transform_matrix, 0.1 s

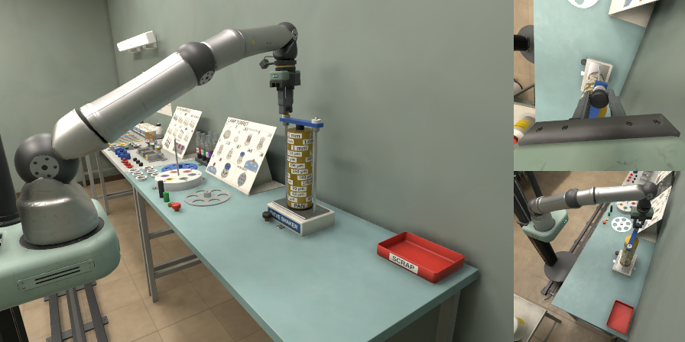R 715 72 367, 0 0 -100, 94 34 0, 31. Base. Camera 44 -810 500, 51 81 -29, 84 -54 -3
matrix: -0.343 0.939 0.002 0.715 0.939 0.343 -0.002 0.072 -0.003 0.001 -1.000 0.367; gripper: 0.031
base: 0.000 0.000 0.000

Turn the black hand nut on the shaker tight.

matrix: 0.089 0.996 0.001 0.714 0.996 -0.089 -0.003 0.072 -0.003 0.001 -1.000 0.368; gripper: 0.001
